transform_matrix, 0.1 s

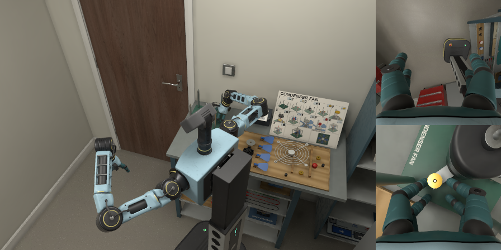R 372 -558 37, 28 30 -91, 72 -69 0, 31, tips 18 -25 132, 19 23 131, -19 22 131, -19 -22 131. L 338 321 314, 0 0 -100, 0 -100 0, 112, tips 19 66 131, 19 -66 131, -19 -66 131, -19 66 131. Base. Camera -515 736 1457, 49 -54 -69, -77 -64 -4
right matrix: 0.630 0.724 0.279 0.372 0.660 -0.689 0.299 -0.558 0.409 -0.004 -0.912 0.037; gripper: 0.031; thumb: 0.018 -0.025 0.132; index: 0.019 0.023 0.131; middle: -0.019 0.022 0.131; ring: -0.019 -0.022 0.131
left matrix: 1.000 0.000 0.000 0.338 0.000 -1.000 0.001 0.321 0.000 -0.001 -1.000 0.314; gripper: 0.112; thumb: 0.019 0.066 0.131; index: 0.019 -0.066 0.131; middle: -0.019 -0.066 0.131; ring: -0.019 0.066 0.131
base: 0.000 0.000 0.000

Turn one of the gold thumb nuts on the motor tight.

right matrix: 0.633 0.720 0.283 0.362 0.656 -0.694 0.297 -0.563 0.410 -0.003 -0.912 0.037; gripper: 0.028; thumb: 0.019 -0.021 0.131
left matrix: 1.000 0.000 -0.001 0.340 0.000 -1.000 0.001 0.321 -0.001 -0.001 -1.000 0.313
